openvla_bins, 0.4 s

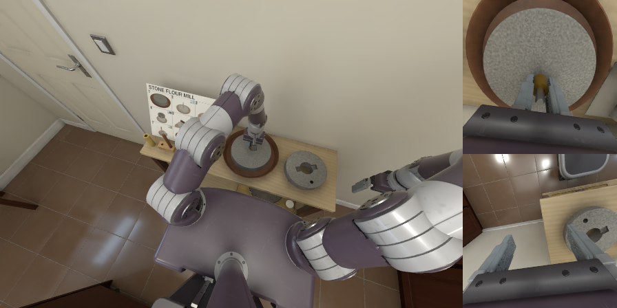R 527 149 646, 0 47 88, -95 -27 14, 94. L 108 -41 897, 0 47 88, -95 -27 14, 25. Base. Head 17 62. Camera 867, 0 -47 -89

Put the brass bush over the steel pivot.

128 128 128 128 128 128 255 127 134 139 128 128 128 104 128 128 128 128 128
